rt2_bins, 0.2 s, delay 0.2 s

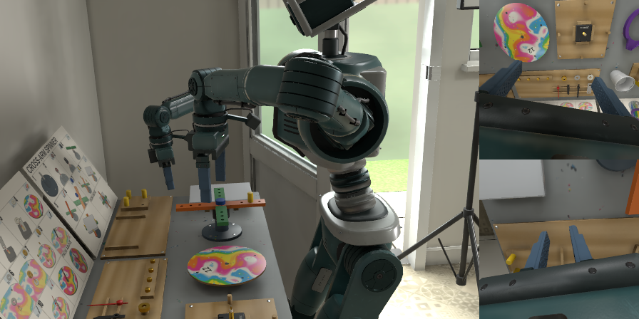R 448 -266 935, -10 -1 -99, -17 99 0, 32. L 318 229 1108, 0 0 -100, 27 96 0, 110. Base. Camera 321 1279 1507, -5 -95 -31, -100 7 -3

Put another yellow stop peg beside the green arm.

0 160 112 123 129 122 128 180 128 128 128 128 128 128 0 128 128 128
